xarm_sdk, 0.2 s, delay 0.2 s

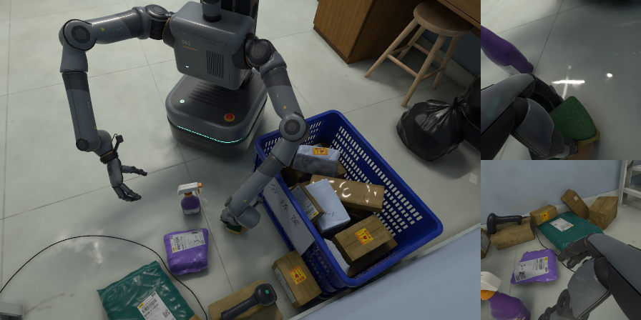R 584 -65 224, -24 68 -70, 96 27 -6, 84, tips 17 -4 124, 28 97 125, 6 97 125, -17 98 121. L 489 300 25, -10 18 -98, 13 98 17, 39, tips 17 -15 124, 26 -71 125, 6 -70 125, -14 -66 122. Camera 930 438 1186, -53 -17 -83, -38 93 5
right.set_servo_cartesian([584.1, -65.0, 223.8, -174.8, -45.6, 102.2])
right.set_gripper_position(745)
right.move_thumb(16.7, -3.7, 123.7)
right.move_index(28.1, 96.7, 125.1)
right.move_middle(5.6, 97.2, 125.0)
right.move_ring(-17.1, 97.6, 120.7)
left.set_servo_cartesian([489.2, 300.0, 24.8, 170.4, -7.2, 173.5])
left.set_gripper_position(346)
left.move_thumb(17.3, -14.6, 124.2)
left.move_index(25.7, -70.7, 125.4)
left.move_middle(5.6, -69.6, 125.1)
left.move_ring(-14.3, -65.9, 121.6)

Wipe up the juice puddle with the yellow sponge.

right.set_servo_cartesian([584.0, -64.8, 223.7, -174.8, -45.6, 102.3])
right.move_thumb(16.8, -3.6, 123.7)
right.move_index(28.6, 96.8, 125.1)
right.move_middle(5.6, 97.6, 124.9)
right.move_ring(-17.1, 97.7, 120.8)
left.set_servo_cartesian([489.3, 300.2, 21.3, 170.3, -7.1, 173.5])
left.set_gripper_position(216)
left.move_thumb(17.3, -24.2, 123.2)
left.move_index(25.7, -66.6, 124.0)
left.move_middle(5.6, -67.0, 124.3)
left.move_ring(-14.4, -63.1, 120.8)
